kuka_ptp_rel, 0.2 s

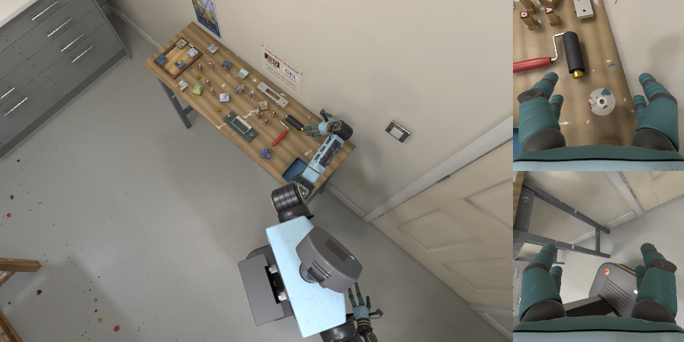R joints -20 12 5 72 85 -62 27, 301 -175 691, 33 78 -54, 36 -63 -69, 112, tips 19 -66 131, 19 66 131, -19 66 131, -19 -66 131. L joints 16 13 33 86 -35 -91 155, 382 616 915, -15 61 -78, 97 25 1, 110, tips 19 63 131, 19 -63 131, -19 -63 131, -19 63 131. Torso joints 785. Base. Camera -58 14 2324, 6 32 -95, 95 -32 -5

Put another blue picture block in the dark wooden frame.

R: PTP_REL {A1 -0.10, A2 -0.01, A3 0.01, A4 0.13, A5 -0.01, A6 0.03, A7 0.01}
L: PTP_REL {A1 -0.06, A2 0.00, A3 0.07, A4 0.08, A5 0.06, A6 0.01, A7 -0.05}
L: GRIP(110.2)
SET_base({forward 19.2, left -35.8, turn_left -0.04})
